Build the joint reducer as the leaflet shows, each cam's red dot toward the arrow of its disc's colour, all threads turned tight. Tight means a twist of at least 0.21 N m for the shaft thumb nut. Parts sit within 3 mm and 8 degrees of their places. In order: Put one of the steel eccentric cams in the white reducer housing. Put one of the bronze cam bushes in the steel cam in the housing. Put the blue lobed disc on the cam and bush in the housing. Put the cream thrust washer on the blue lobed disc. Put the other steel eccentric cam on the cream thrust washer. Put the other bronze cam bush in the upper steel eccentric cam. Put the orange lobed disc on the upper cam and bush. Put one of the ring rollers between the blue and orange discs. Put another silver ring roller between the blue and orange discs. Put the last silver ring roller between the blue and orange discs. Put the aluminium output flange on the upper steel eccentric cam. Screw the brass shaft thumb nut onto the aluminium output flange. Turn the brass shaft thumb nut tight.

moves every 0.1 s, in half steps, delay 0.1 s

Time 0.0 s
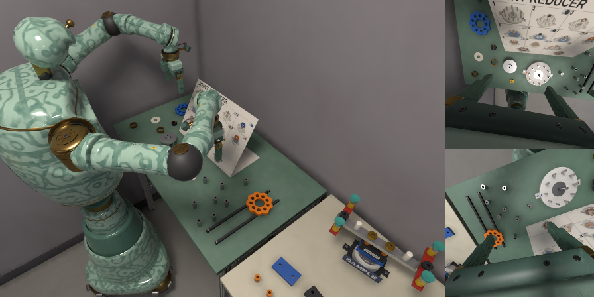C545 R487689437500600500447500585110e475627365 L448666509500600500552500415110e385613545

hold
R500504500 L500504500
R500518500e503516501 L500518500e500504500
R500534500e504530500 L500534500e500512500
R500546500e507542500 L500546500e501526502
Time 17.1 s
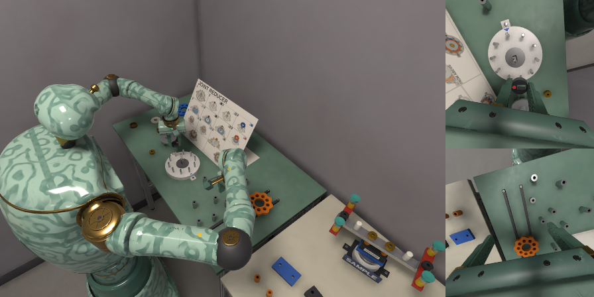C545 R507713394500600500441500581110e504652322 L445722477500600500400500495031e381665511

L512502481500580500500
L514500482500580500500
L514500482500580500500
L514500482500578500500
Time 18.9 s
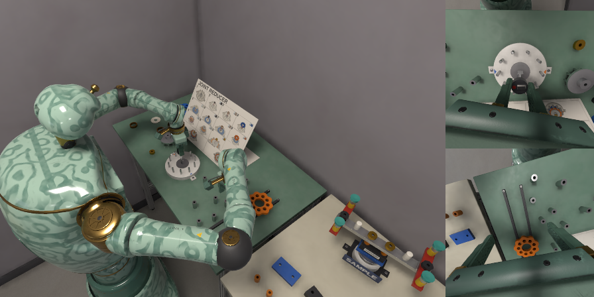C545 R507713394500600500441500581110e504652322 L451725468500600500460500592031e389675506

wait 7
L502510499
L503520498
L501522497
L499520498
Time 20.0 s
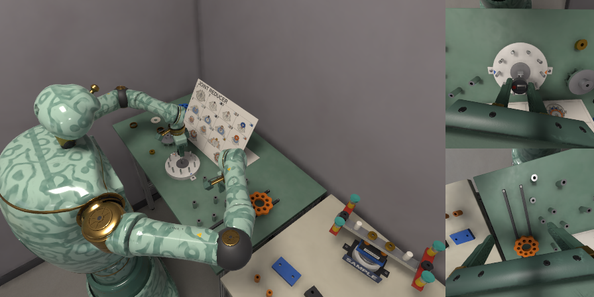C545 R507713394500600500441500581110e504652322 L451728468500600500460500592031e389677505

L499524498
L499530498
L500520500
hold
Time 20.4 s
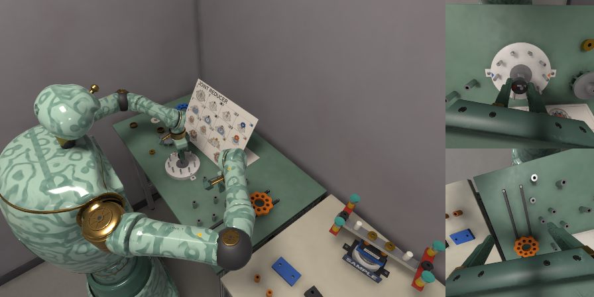C545 R507713394500600500441500581110e504652322 L451733468500600500460500592031e389680504

hold
hold
L499510498
L499520498
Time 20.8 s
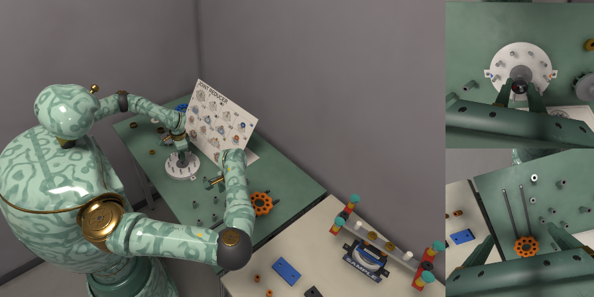C545 R507713394500600500441500581110e504652322 L452734468500600500460500592031e389681504

L498520501
L498516501
L500518500e497520495
L499524498
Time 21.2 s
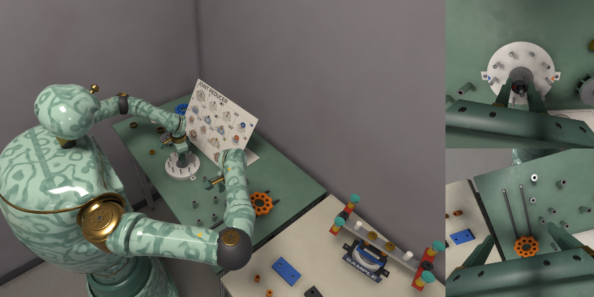C545 R507713394500600500441500581110e504652322 L452739468500600500460500592031e388684504

L497522499
L497520499
L497516499
L499510498
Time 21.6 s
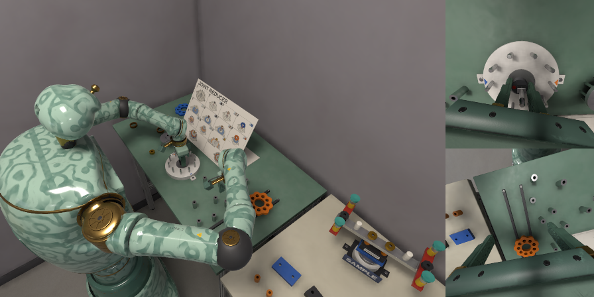C545 R507713394500600500441500581110e504652322 L452744468500600500460500592031e387688502

L499504498
hold
hold
L497500499500500500529
hold
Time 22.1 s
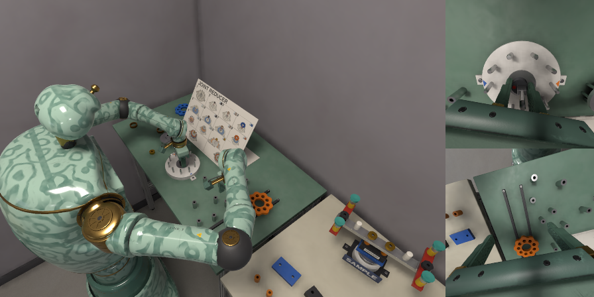C545 R507713394500600500441500581110e504652322 L452744468500600500460500592031e387689502

hold
hold
L500486500
L500462500
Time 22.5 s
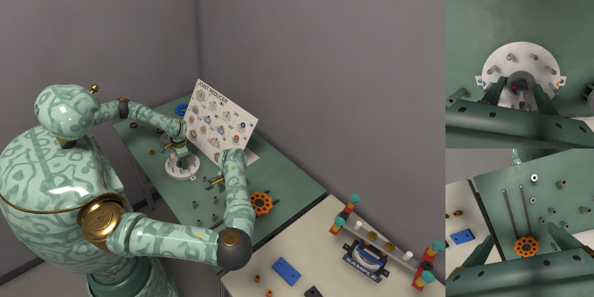C545 R507713394500600500441500581110e504652322 L451745468500600500460500592060e387689502

L497430502
L493402507
L474402526500496500500
L447428555498490501500
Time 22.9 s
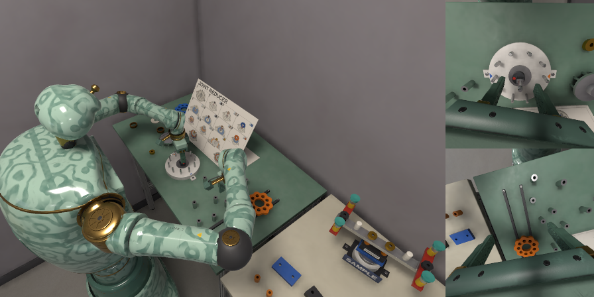C545 R507713394500600500441500581110e504652322 L451731469500600500460500592060e388680505

L425464576499486503500
L417496585501484502500
L413514588500484500500
L414520585498484501500
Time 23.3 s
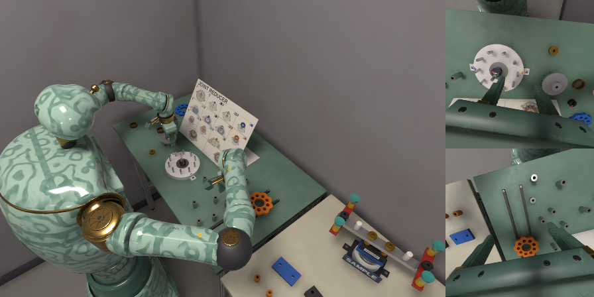C545 R506713394500600500441500581110e504652322 L437722484500600500452500588060e370672512

L415522586501484502500
L413524588501484502500
L413522588501484502500
L415522586500484500500
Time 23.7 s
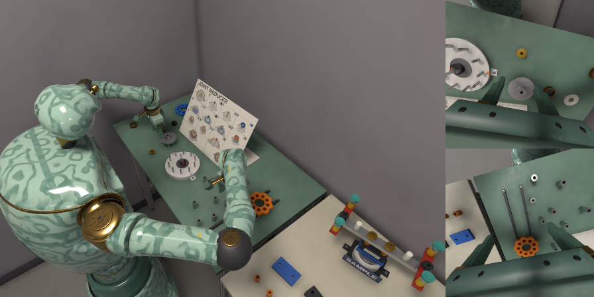C545 R507713394500600500441500581110e504652322 L419727502500600500442500581060e347672513

L415522586500484500500
L417522585501484502500
L416522584501484502500
L415522586502484499500
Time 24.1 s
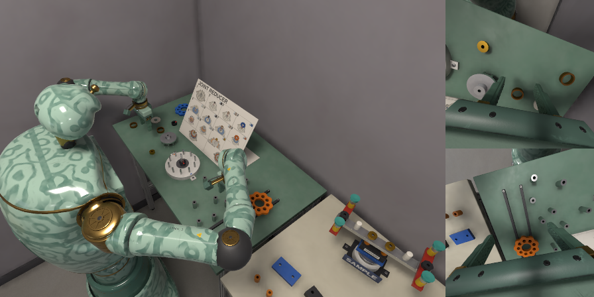C545 R506713394500600500441500581110e504652322 L400732521500600499432500574060e329668509

L417520585502484499500
L421520578501486502500
L438516563501488502500
L457510544502492499500
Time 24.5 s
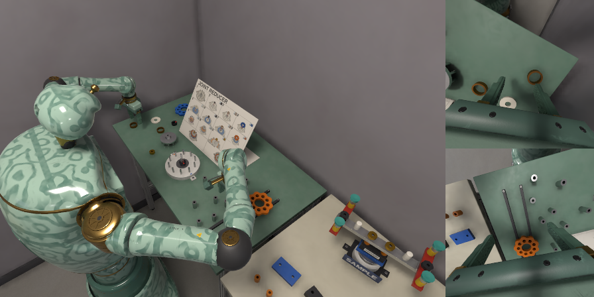C545 R506713394500600500441500581110e504652322 L383737539500600499424500565060e321665506

L475508525502494499500
L491508508
L500508500
hold
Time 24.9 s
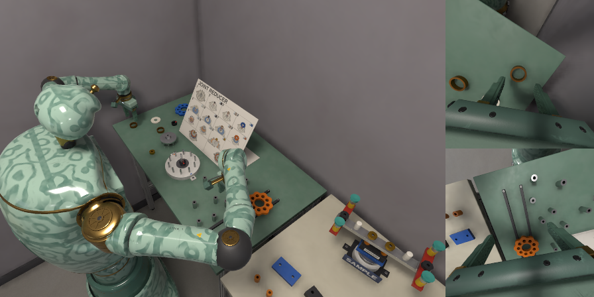C545 R506713394500600500441500581110e504652322 L376739546500600500421500562060e319664505

hold
hold
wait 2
L498512497
L499526494
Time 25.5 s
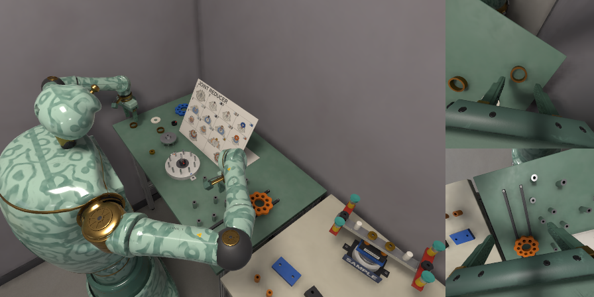C545 R507713394500600500441500581110e504652322 L377740546500600500421500562060e319664505

L499538491
L499542491
L499534494
L501522497
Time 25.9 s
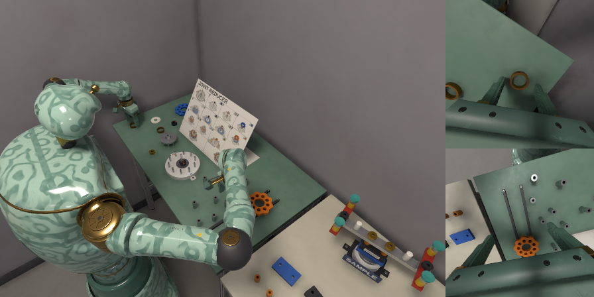C545 R507713394500600500441500581110e504652322 L376747544500600500421500561060e320666506

L501512497
hold
L498498501
hold
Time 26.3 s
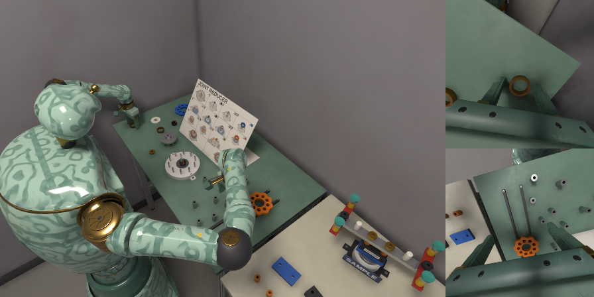C545 R507713394500600500441500581110e504652322 L376751544500600500421500562060e321667506

L500498500500500500460
L500500500500500500460
L500500500500500500460
L499498498500500500490
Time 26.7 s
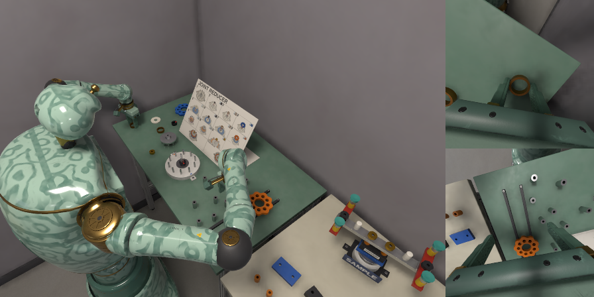C545 R507713394500600500441500581110e504652322 L376750544500600500421500562040e321667506

L501496497500500500490
L508484490500500500490
L523470476
L547464451
L571466429
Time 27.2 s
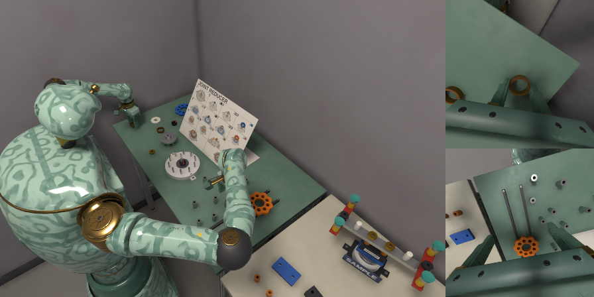C545 R506713394500600500441500581110e504652322 L379747542500600500421500562040e321666506

L581468418
L583468417
L583466415e551516518
L582468416e559514519
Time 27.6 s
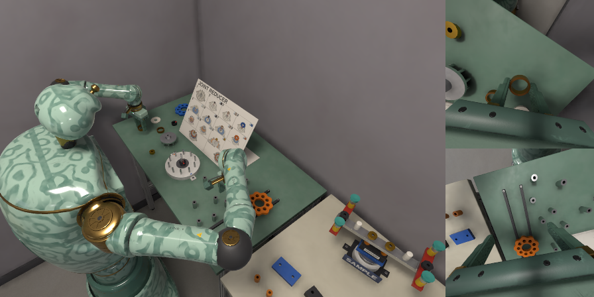C545 R507713394500600500441500581110e504652322 L395740525500600500421500562040e326669508

L583466417
L583468415
L583468417
L583466417
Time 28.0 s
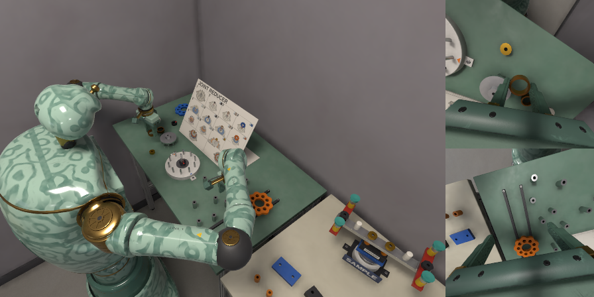C545 R507713394500600500441500581110e504652322 L413733507500600500421500562040e341673512

L580466417
L580468417
L582468416
L583468415
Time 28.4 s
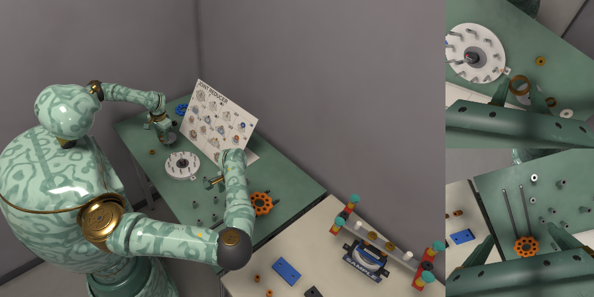C545 R507713394500600500441500581110e504652322 L431726489500600500421500562040e362674513

L582476416
L576494422
L551536446
L523574476
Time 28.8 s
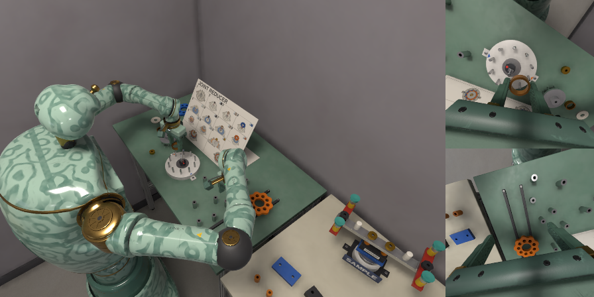C545 R507713394500600500441500581110e504652322 L448722471499600500421499562040e386672508

L506572494
L499548498
L497522499
hold
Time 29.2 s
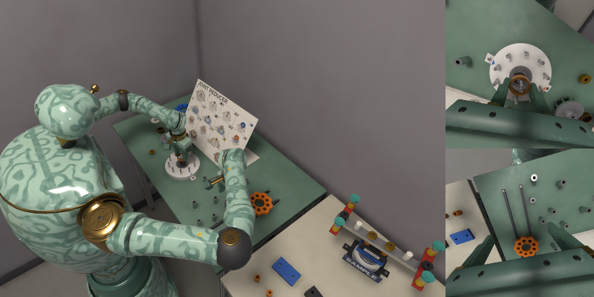C545 R506713394500600500441500581110e504652322 L451735468500600500421500562040e389680504

L498500501
hold
hold
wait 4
L499514498508500495500
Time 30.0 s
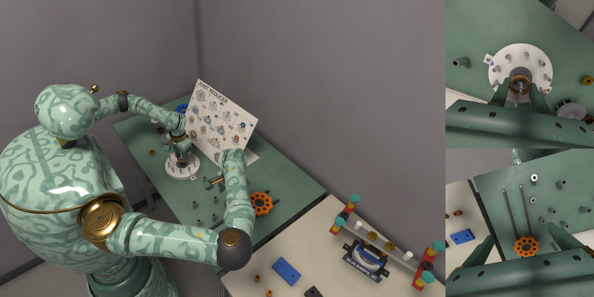C545 R507713394500600500441500581110e504652322 L451736468500600500421500562040e389681504

L499526498514500489500
L499526498516500488500
L499518498512500490500
L500510500
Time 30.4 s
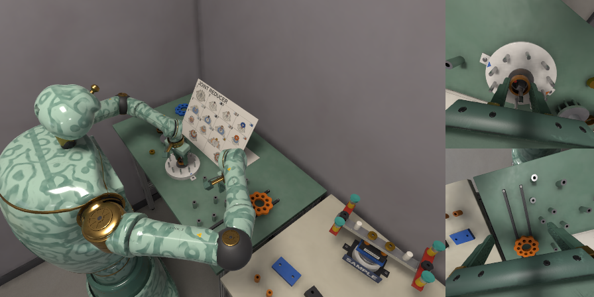C545 R507713394500600500441500581110e504652322 L451741468507599509421500562040e388684504

L502504503
L503502505
L502500503
L501500502495500503500
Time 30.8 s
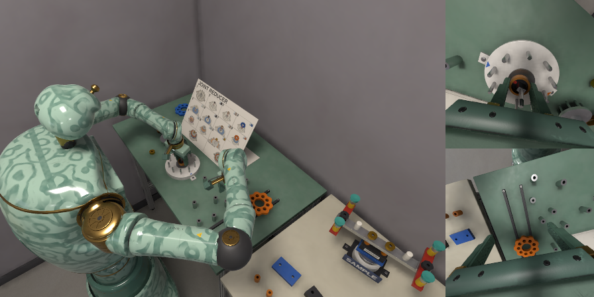C545 R507713394500600500441500581110e504652322 L452742468508599510421500562040e387685503

L501502502489500509500
L500506500486500511500
L500508500488500510500
L499510498
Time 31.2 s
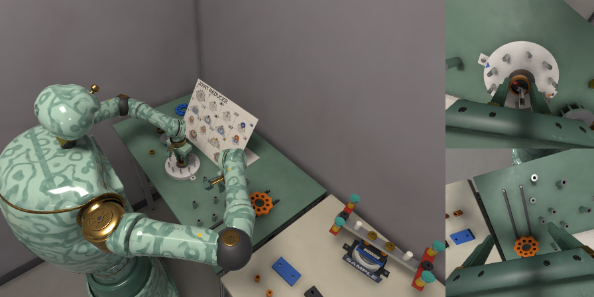C545 R507713394500600500441500581110e504652322 L452743468501600502421500562040e388685503

L497508499498500501500
L497506499
hold
hold
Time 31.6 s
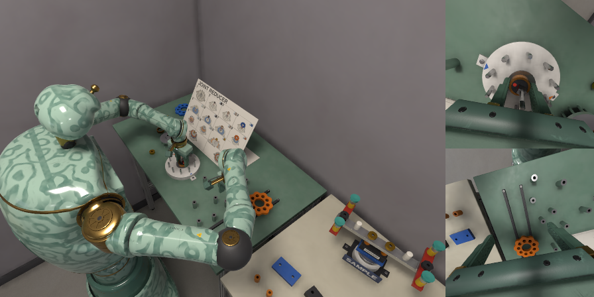C545 R506713394500600500441500581110e504652322 L452744468500600500421500562040e388686503

L499502498500500500532
hold
hold
hold
L498486501
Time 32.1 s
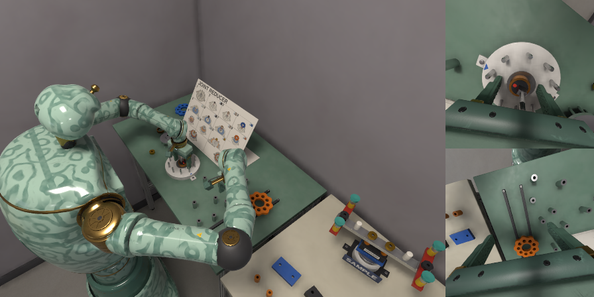C545 R507713394500600500441500581110e504652322 L452745468500600500421500562072e388686503

L498464501
L500440500
L501420497
L499420498
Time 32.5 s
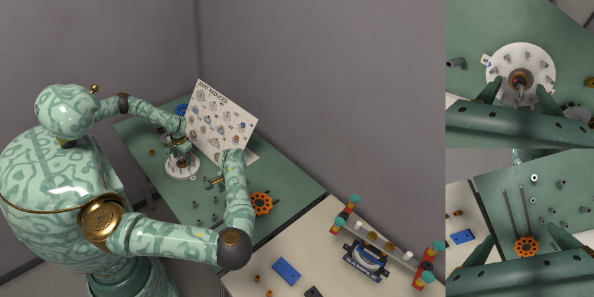C545 R507713394500600500441500581110e504652322 L452738468500600500421500562072e388682504

L500442500
L500468500
hold
hold
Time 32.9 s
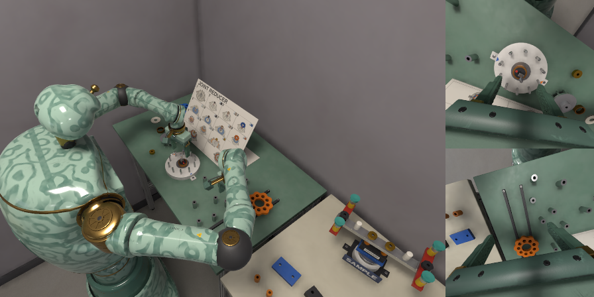C545 R507713394500600500441500581110e504652322 L452725468500600500421500562072e390673506

hold
B501500500
B504501500
B508502500
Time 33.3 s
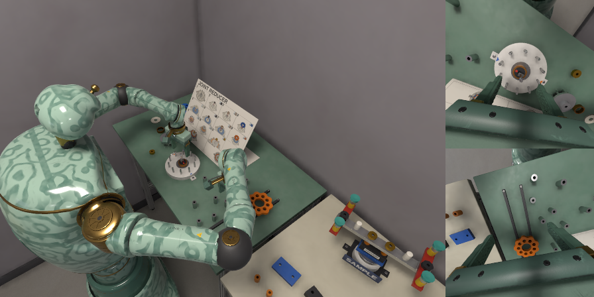C545 R507713394500600500441500581110e504652322 L452725468500600500421500562072e390673506

B513504500
B516505500
B519505500
B522506500
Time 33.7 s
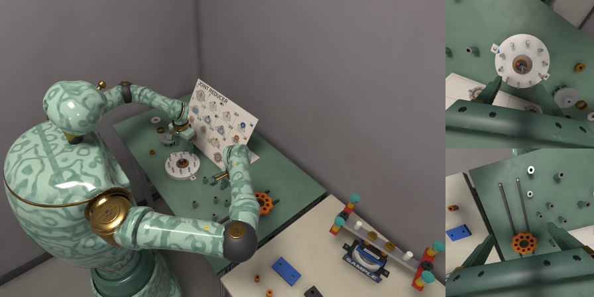C545 R510713399500600500441500581110e507652326 L456725474500600500421500562072e393673510

B523507500
B524507500
B523506500
L499498498 B522506500
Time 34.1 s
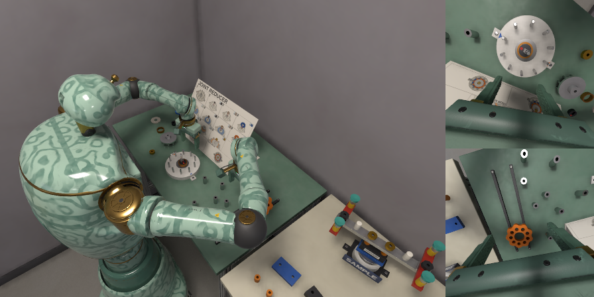C545 R517713408500600500441500581110e513652334 L462725482500600500421500562072e399673518

B520506500
B517505500
B513504500
B509503500
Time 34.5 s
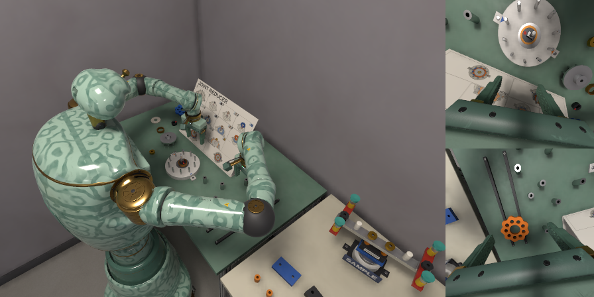C545 R522713414500600500441500581110e519652341 L467725489500600500421500562072e405673525

B505501500
hold
hold
hold
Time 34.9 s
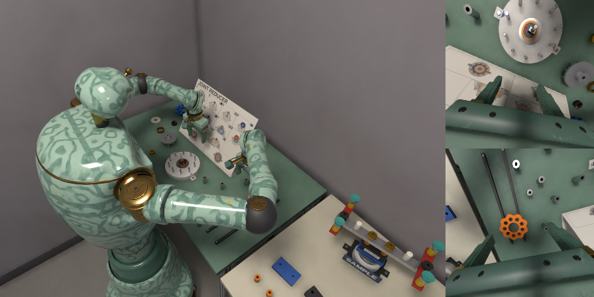C545 R523713416500600500441500581110e521652343 L469725490500600500421500562072e407673527

hold
hold
L497498502500498500538
L481488512500490500500
L460478527500480500500
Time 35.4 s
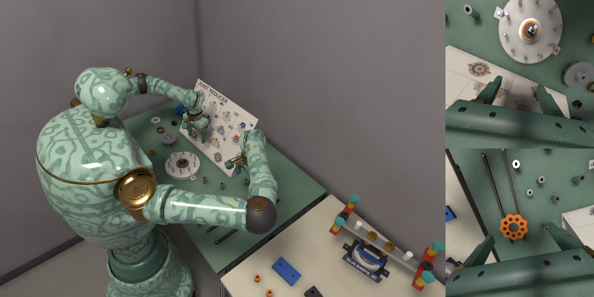C545 R523713415500600500441500581110e521652343 L468725490500600500421500561077e406673527

L432484550500466500500
L409496569500452500500
L398502578500446500500
L396502582500444500500
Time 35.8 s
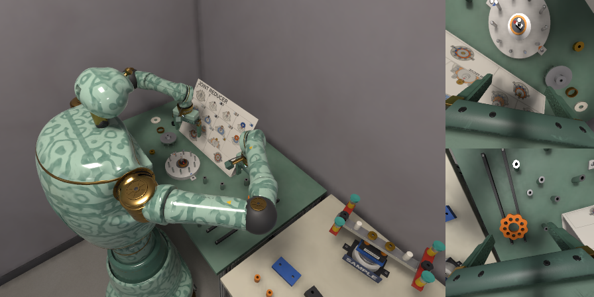C545 R523713415500600500441500581110e521652343 L455722500500600500409500541110e391669534

L406502587499442503500
L417502597499438503500
L433502608500436500500
L451502618501434502500
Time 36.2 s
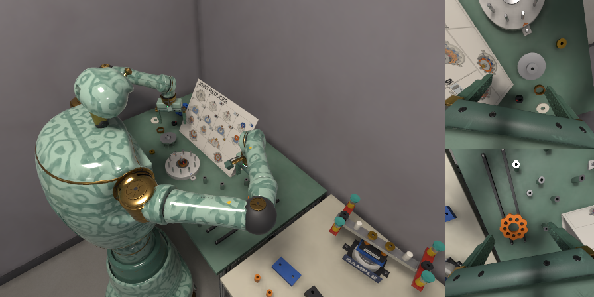C545 R523713415500600500441500581110e521652343 L435722519500600500400500498110e364666535

L476502624501436502500
L499500626501438502500
L518500626500442500500
L529502626502444499500
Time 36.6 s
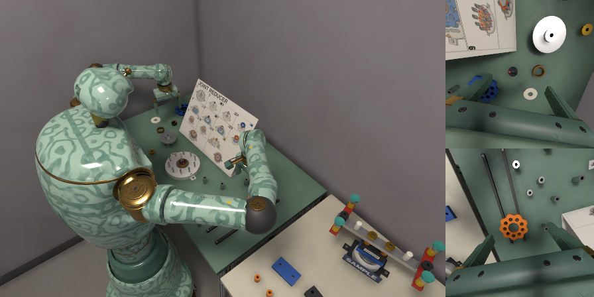C545 R523713415500600500441500581110e521652343 L429723545500600499413500451110e358665534

L533504624503444501500
L534512618503448501500
L529542591504460500500
L519570561504474500500
